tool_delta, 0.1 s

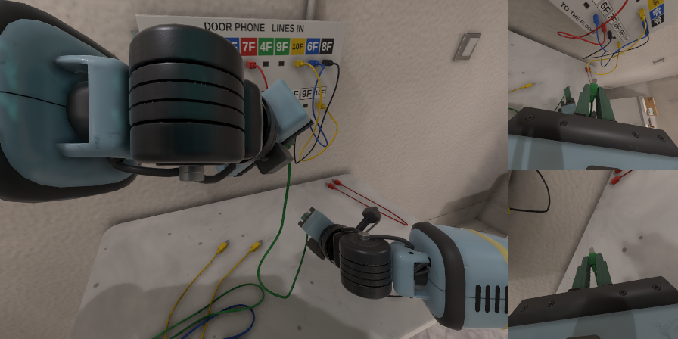R 136 376 384, -14 45 88, 75 63 -20, 12. L 43 133 302, 40 46 79, 77 -64 -2, 12. Base. Head 2 31. Camera 1208, 0 51 86, 100 0 0

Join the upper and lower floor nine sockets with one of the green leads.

R500498501501500502488 L501503498498500499488 B500500500
